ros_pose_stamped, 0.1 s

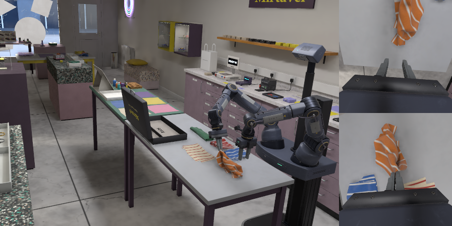R 510 -134 945, 0 42 -91, 98 -16 -7, 2. L 533 122 1003, 0 -8 -100, -100 0 0, 38. Base. Camera 1660 1432 1774, -43 -85 -30, -90 43 4
right_pose: {position: {x: 0.5096, y: -0.1341, z: 0.9448}, orientation: {x: -0.749, y: -0.627, z: -0.137, w: 0.163}}
right_gripper: {position: 0.0022}
left_pose: {position: {x: 0.5329, y: 0.1221, z: 1.0031}, orientation: {x: 0.706, y: -0.707, z: 0.029, w: 0.029}}
left_gripper: {position: 0.0383}
base: {forward: 0.0000, left: 0.0000, turn_left: 0.000}

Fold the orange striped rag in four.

right_pose: {position: {x: 0.5096, y: -0.1374, z: 0.9415}, orientation: {x: -0.749, y: -0.627, z: -0.138, w: 0.163}}
right_gripper: {position: 0.0030}
left_pose: {position: {x: 0.5319, y: 0.1192, z: 1.0032}, orientation: {x: 0.706, y: -0.707, z: 0.027, w: 0.023}}
base: {forward: -0.0001, left: 0.0000, turn_left: 0.000}
